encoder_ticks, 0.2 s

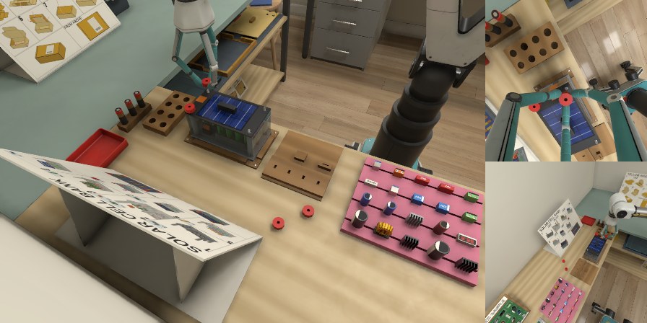R joints 72 98 -53 123 100 -99 -94, 391 -524 956, 0 0 -100, -50 87 0, 20, tips 0 -16 199, 14 8 199, -15 8 199. Torso joints 272. Base. Camera 872 -143 1409, -52 -32 -79, -45 89 -7
2870,3166,1440,3445,3183,921,982,20,0,-16,199,14,8,199,-15,8,199,272,0,0,2048

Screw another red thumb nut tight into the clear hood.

2872,3182,1406,3451,3171,951,970,6,0,-9,197,4,2,196,-6,2,195,272,0,0,2048
